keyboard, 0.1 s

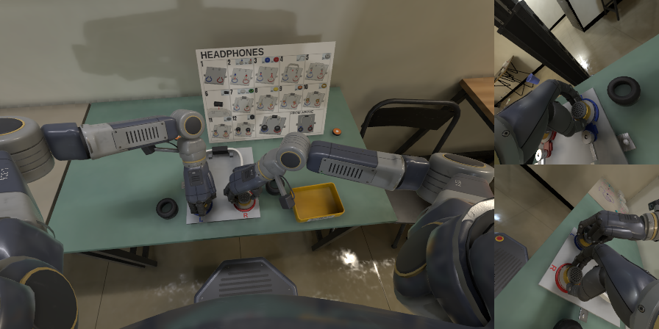R -8 612 241, 1 100 0, -100 1 -10, 35, tips 16 22 124, 24 72 125, 6 72 125, -10 40 60, -21 40 54. L -139 611 230, 0 100 0, -17 0 98, 35, tips 14 -22 124, 24 -72 125, 6 -72 125, -10 -40 59, -21 -39 54. Base. Head -5 60. Camera 1455, 0 87 50, 100 0 0

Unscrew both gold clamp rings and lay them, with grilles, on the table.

R> q11 x15 ring 0 1 -3 little 0 1 -2 L> q11 x15 little -1 -1 -2
